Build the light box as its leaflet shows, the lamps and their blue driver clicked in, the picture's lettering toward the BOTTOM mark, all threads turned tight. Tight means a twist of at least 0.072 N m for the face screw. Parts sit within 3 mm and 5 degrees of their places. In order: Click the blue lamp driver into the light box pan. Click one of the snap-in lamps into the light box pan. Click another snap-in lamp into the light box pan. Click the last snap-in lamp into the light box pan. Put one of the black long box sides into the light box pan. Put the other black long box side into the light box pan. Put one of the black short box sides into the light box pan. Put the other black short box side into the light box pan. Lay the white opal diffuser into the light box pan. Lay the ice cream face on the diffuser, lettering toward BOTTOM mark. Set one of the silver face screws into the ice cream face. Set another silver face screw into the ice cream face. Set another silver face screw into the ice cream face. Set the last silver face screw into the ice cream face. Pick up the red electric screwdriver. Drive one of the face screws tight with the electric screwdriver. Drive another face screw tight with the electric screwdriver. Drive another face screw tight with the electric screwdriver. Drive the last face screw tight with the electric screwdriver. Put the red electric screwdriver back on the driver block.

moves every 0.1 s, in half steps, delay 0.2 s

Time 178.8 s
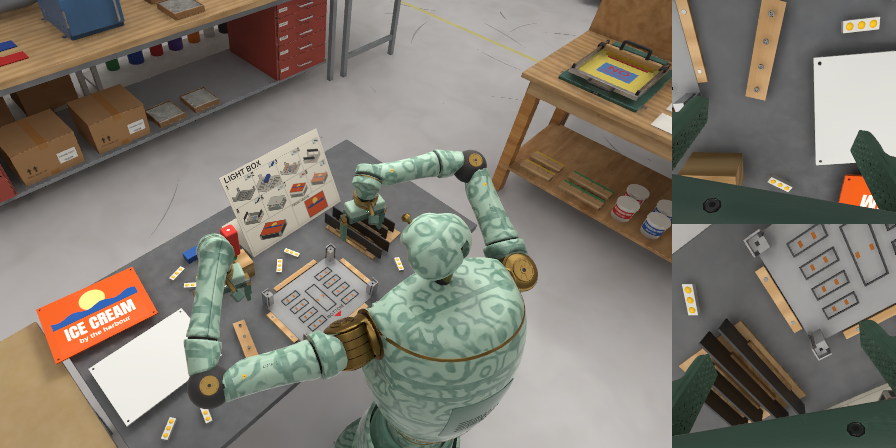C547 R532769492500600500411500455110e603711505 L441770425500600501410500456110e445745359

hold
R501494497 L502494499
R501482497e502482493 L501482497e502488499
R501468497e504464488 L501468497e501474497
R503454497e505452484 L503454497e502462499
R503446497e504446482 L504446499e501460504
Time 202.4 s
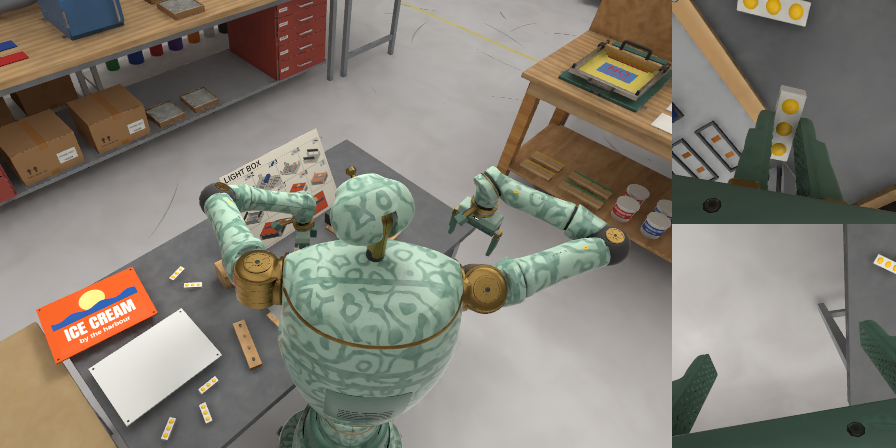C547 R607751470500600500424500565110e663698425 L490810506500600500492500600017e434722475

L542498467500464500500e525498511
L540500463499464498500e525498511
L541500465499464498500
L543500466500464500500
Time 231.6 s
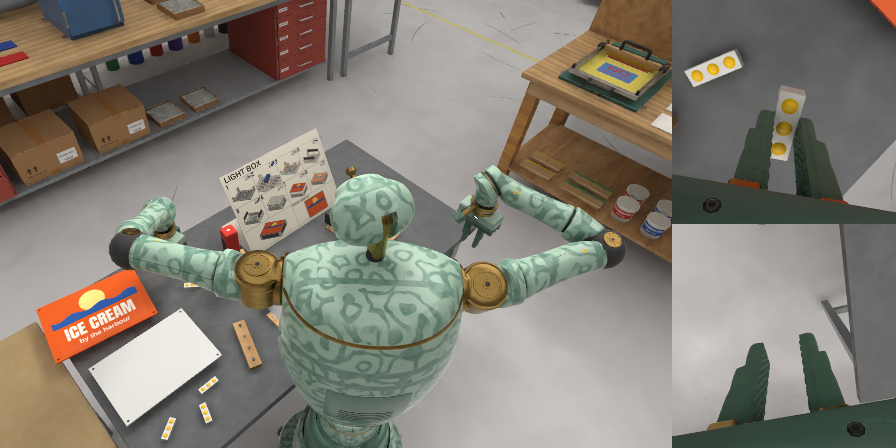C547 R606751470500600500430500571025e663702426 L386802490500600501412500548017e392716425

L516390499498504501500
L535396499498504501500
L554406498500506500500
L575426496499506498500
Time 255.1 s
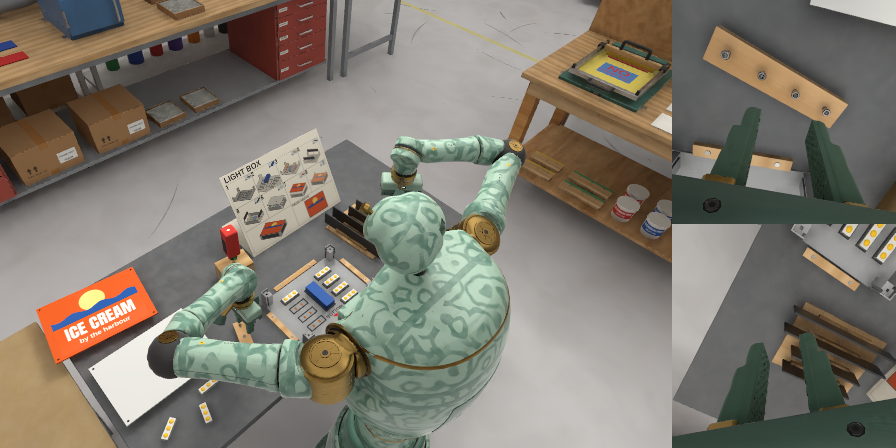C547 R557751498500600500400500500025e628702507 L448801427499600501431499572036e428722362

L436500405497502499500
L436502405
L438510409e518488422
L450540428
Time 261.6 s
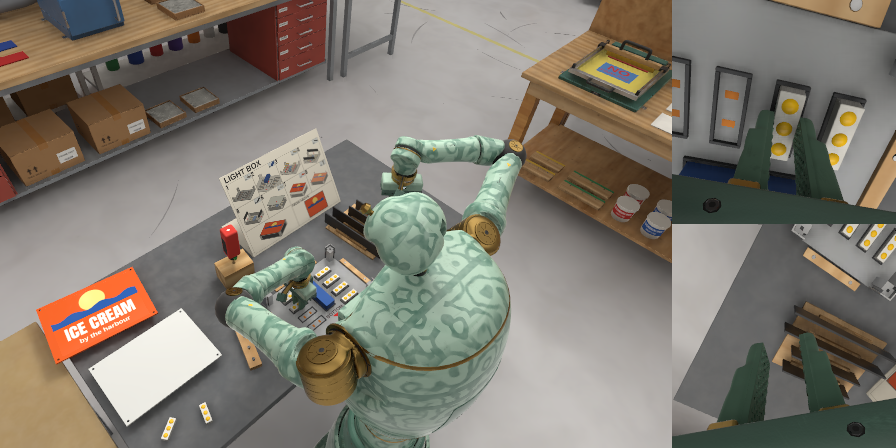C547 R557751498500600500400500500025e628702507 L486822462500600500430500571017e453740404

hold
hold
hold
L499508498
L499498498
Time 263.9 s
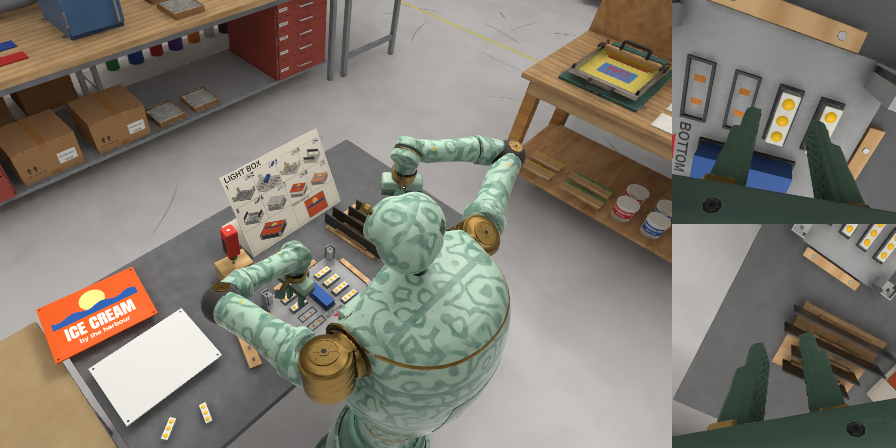C547 R557751498500600500400500500025e628702507 L481810454500600501419499559036e443731397

L441500402498462501500
L443500401497462499500
L441500400497462499500
L439500400500462500500
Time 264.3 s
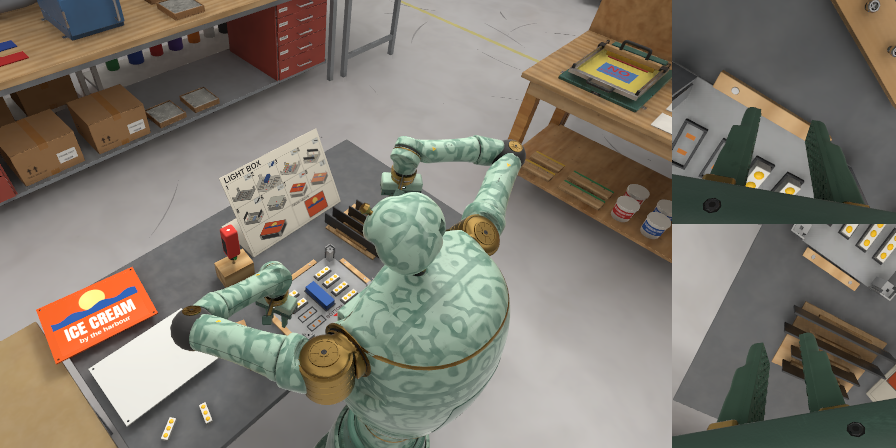C547 R557751498500600500400500500025e628702507 L469810434500600500406500535036e432728378

L441500400500462500500
L441500400498462501500
L441500402498462501500
L441500402498462501500
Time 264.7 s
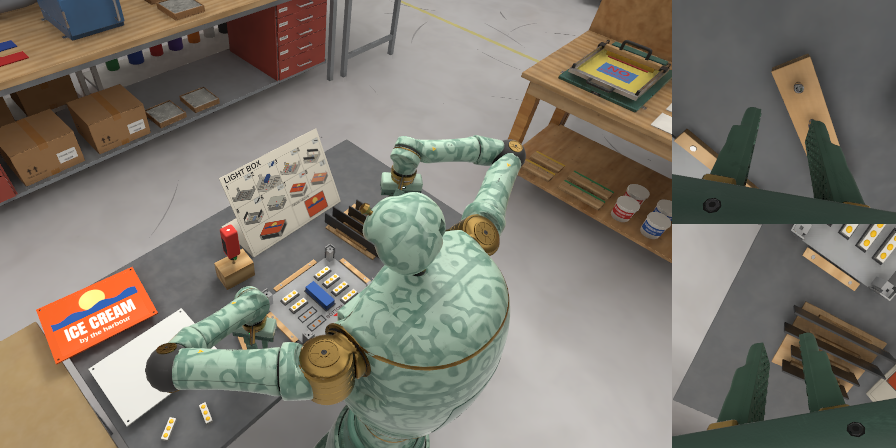C547 R557751498500600500400500500025e628702507 L458810416500600501401500511036e428726359

L441500402498462501500
L442498404498462501500
L441498402498462501500
L444500403498464501500
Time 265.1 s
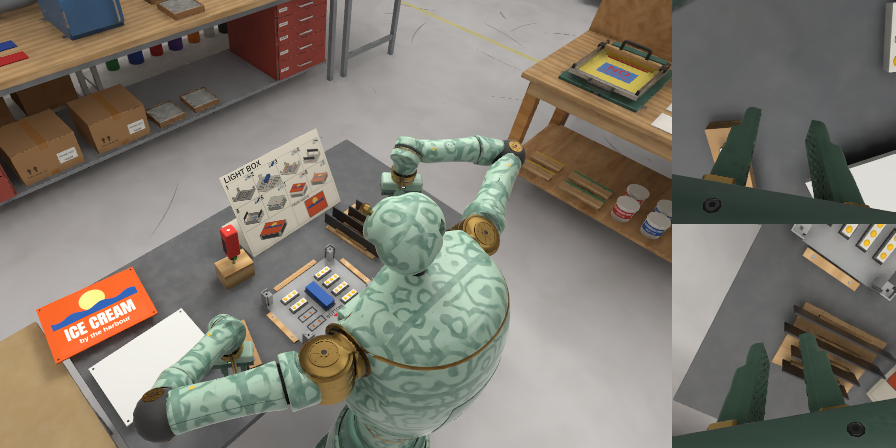C547 R557751498500600500400500500025e628702507 L445810395500600501402500483036e430723335

L445506407498464501500
L451510417498464501500
L469508447500478500500
L490502482500492500500
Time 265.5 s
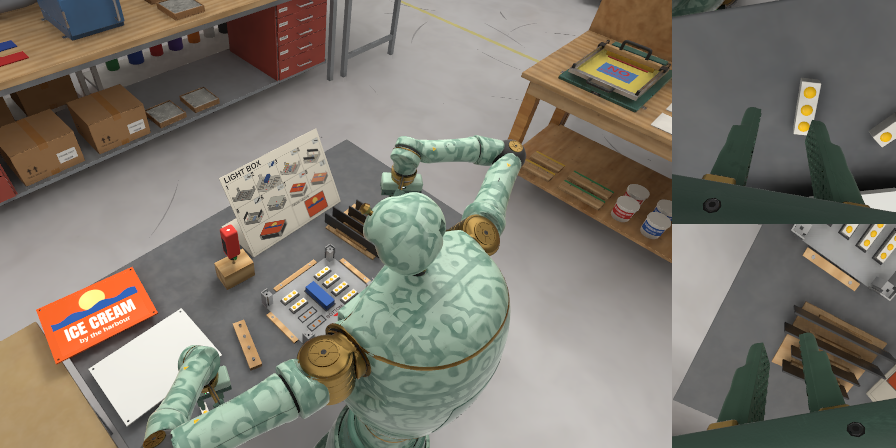C547 R557751498500600500400500500025e628702507 L433811375500600500410500457036e438720315

hold
hold
L500500500
hold
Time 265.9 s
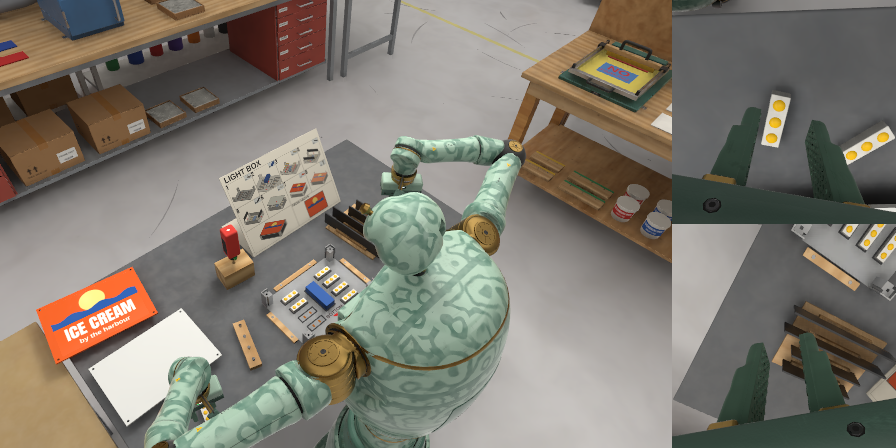C547 R557751498500600500400500500025e628702507 L430812371500600500413500451036e440719310

L497512510
L490534527e476512542
L489548531500498500500e471514552
L494548519
L499536504
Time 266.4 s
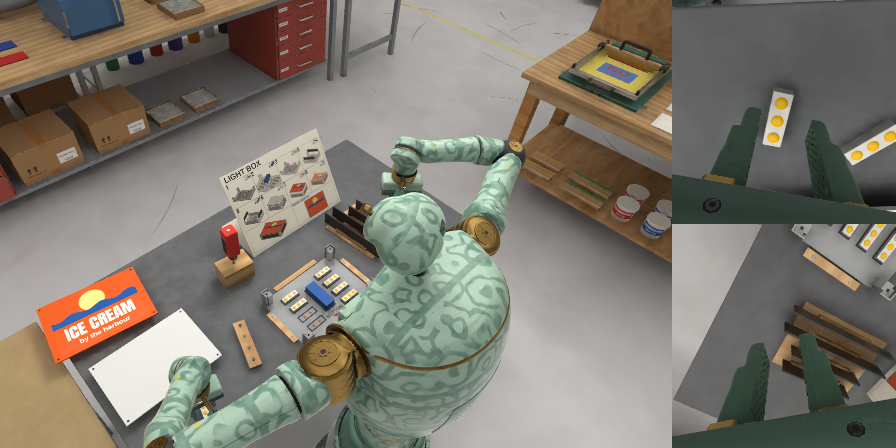C547 R557751498500600500400500500025e628702507 L429816375500600500413500451036e437721318

L502520499
L500508500
hold
hold
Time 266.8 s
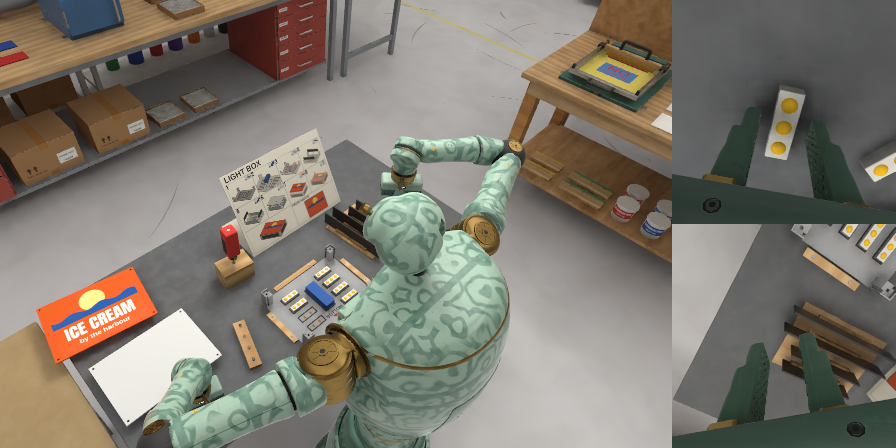C547 R557751498500600500400500500025e628702507 L429823376500600500414500450036e435723321

hold
hold
L500498500500500500464
hold
hold
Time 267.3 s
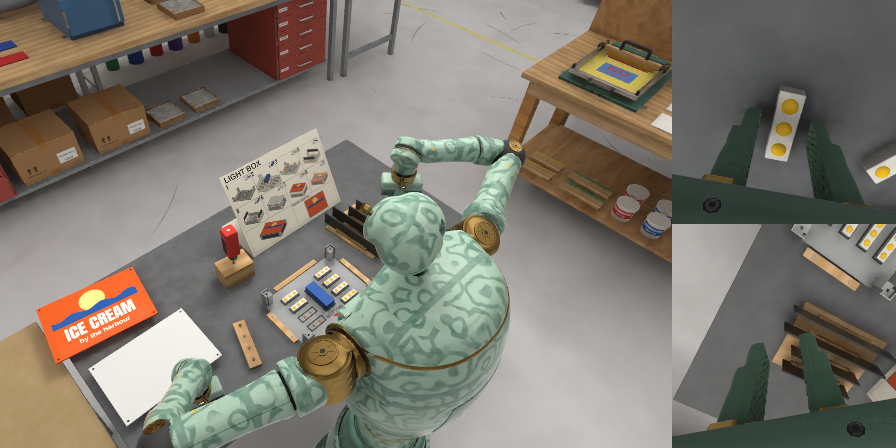C547 R557751498500600500400500500025e628702507 L428823376500600500413500450036e435723321

hold
hold
hold
L502456499500506500500
L506418504500512500500
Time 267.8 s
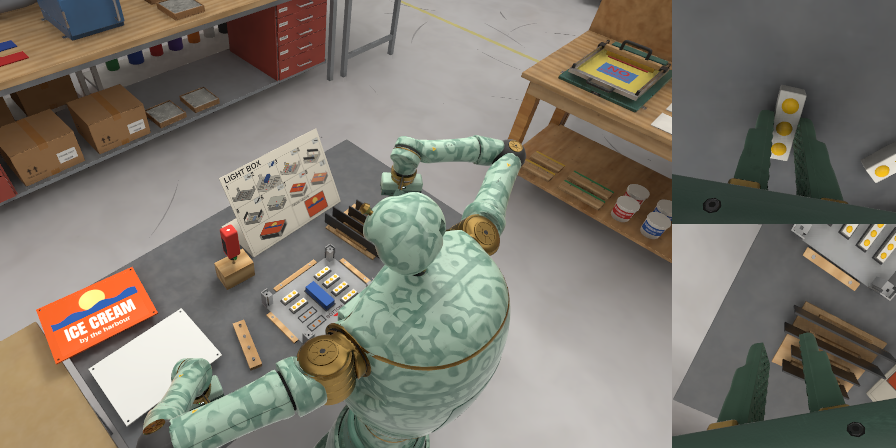C547 R557751498500600500400500500025e628702507 L428823376500600500413500450017e435723321

L522428528500522500500
L544466555498532501500
L557488574500536500500
L563498580500536500500
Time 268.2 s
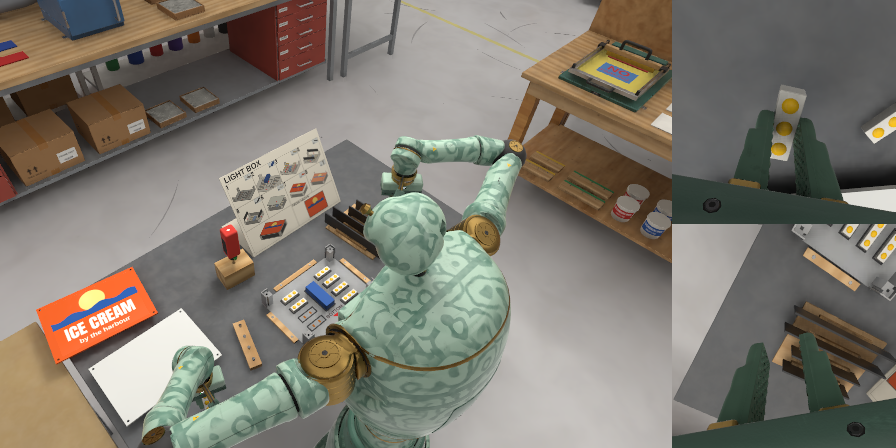C547 R557751498500600500400500500025e628702507 L432811380500600500408500460017e437719317

L567500581500536500500e470510586
L567498581502538499500e475508593
L566498581501538497500
L567500581499536498500
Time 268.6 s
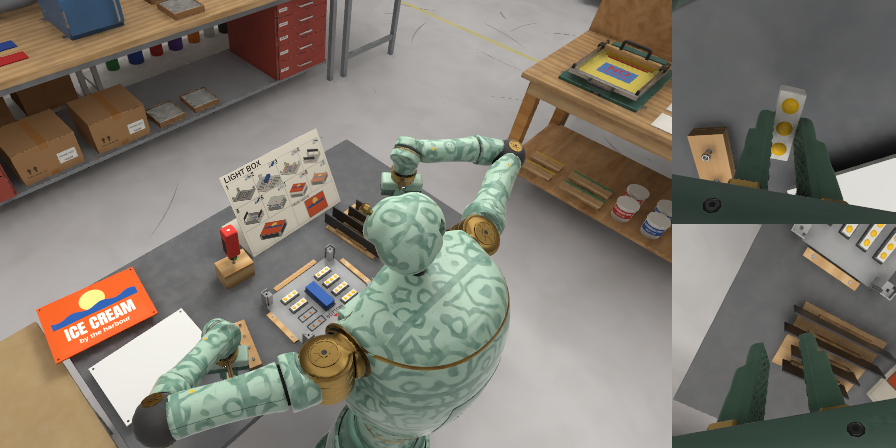C547 R557751498500600500400500500025e628702507 L445810396499600500401499486017e431722332

L567500581500536500500
L567500581502536499500
L567500579502536499500
L565498579502536499500
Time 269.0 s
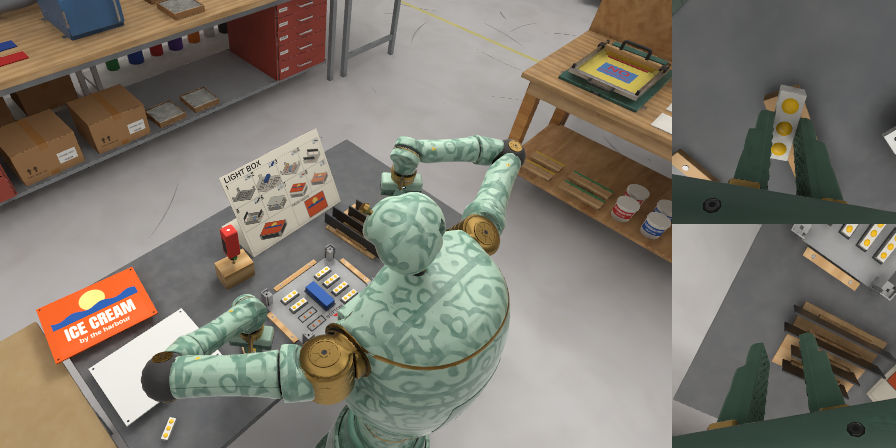C547 R557751498500600500400500500025e628702507 L460811414499600499401500514017e428725354

L566498581502536499500
L567498581500536500500
L567500581500538500500
L565500579502536499500
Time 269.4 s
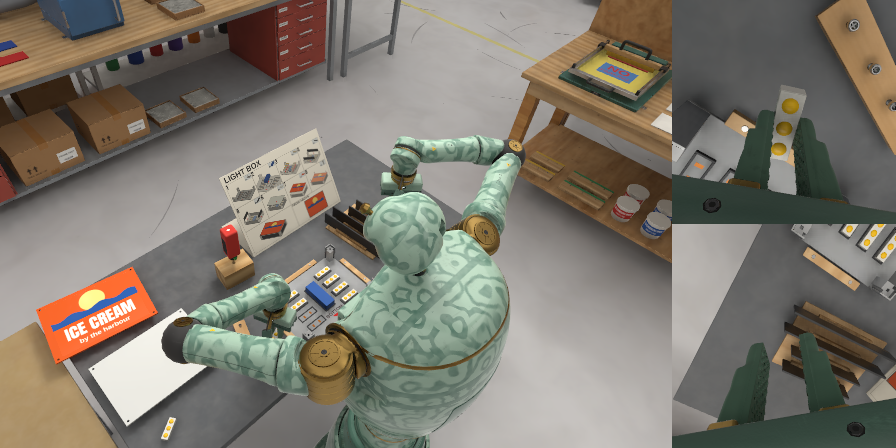C547 R557751498500600500400500500025e628702507 L473811431500600500408500540017e432728376

L567500579502536499500
L564502576502536499500
L550518559502528499500
L532532538502518499500
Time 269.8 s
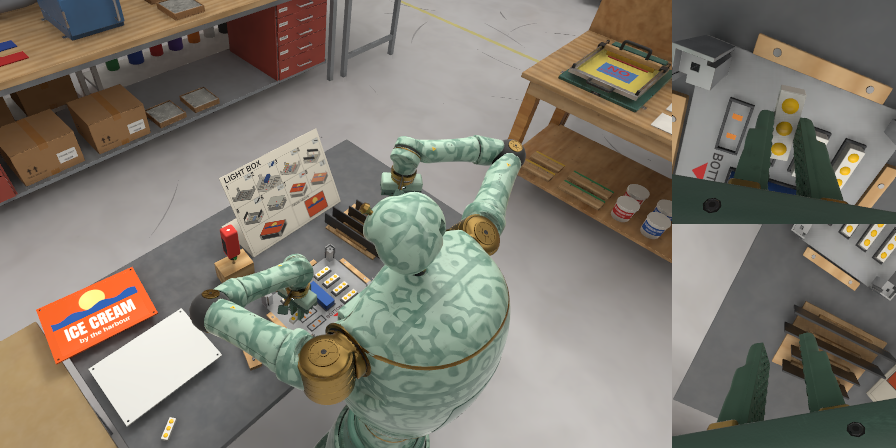C547 R557751498500600500400500500025e628702507 L488811447500600499422500563017e442730395

L515526518
hold
hold
hold
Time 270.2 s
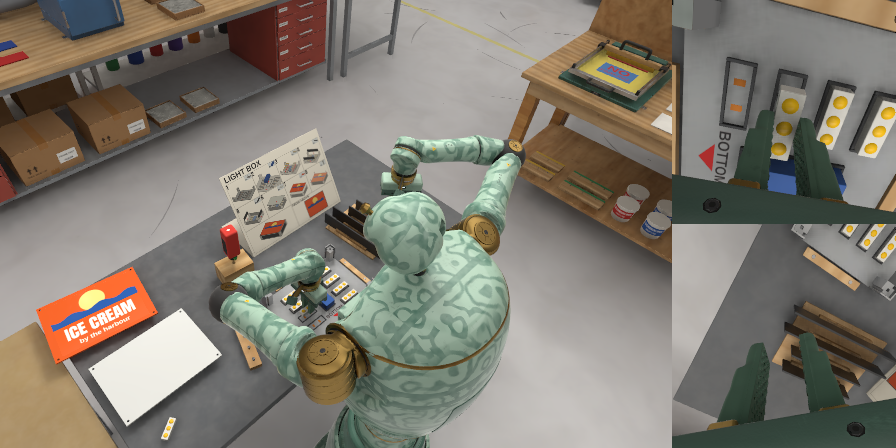C547 R557751498500600500400500500025e628702507 L494816455500600500430500571017e450735404

L499516498
L499530496
L499528498
L499516498501500502500
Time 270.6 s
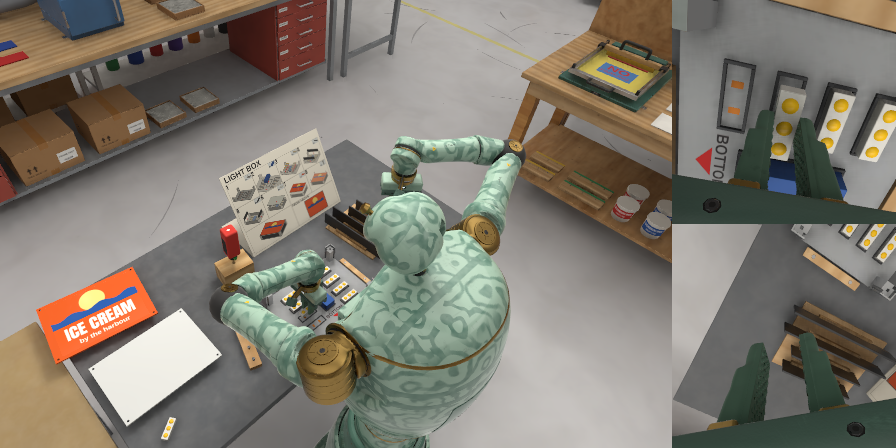C547 R557751498500600500400500500025e628702507 L494819454500600500430500571017e450737404

L499510498
L500510500
L500508500
hold
